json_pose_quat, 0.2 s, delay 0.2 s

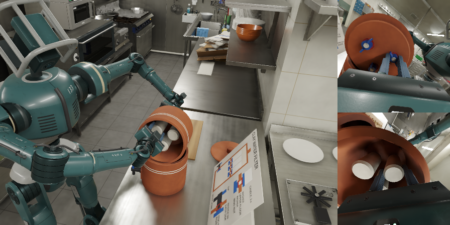R 400 233 285, -26 96 -12, -72 -10 69, 49. L 368 351 271, 25 -96 11, -92 -20 35, 21. Base. Camera 887 -551 919, -42 75 -51, 86 51 4
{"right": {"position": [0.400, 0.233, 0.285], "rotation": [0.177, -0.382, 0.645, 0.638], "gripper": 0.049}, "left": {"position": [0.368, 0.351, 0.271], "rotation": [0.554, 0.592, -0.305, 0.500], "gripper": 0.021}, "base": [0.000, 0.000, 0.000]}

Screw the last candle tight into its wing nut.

{"right": {"position": [0.400, 0.233, 0.284], "gripper": 0.039}, "left": {"rotation": [0.544, 0.588, -0.316, 0.509], "gripper": 0.000}}
